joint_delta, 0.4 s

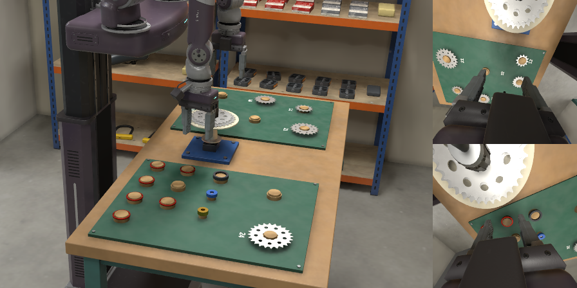R joints 13 11 76 94 -24 -1 -65, 280 -238 104, 1 0 -100, 97 -23 0, 57. L joints -32 27 25 124 3 2 -63, 293 45 185, 1 -1 -100, -100 2 -1, 80. Torso joints 912. Base. Camera 667 -1740 793, -20 88 -42, 97 24 4

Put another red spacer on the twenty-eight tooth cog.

R613540642311516505517500 L548465505521513515426500 B500500500
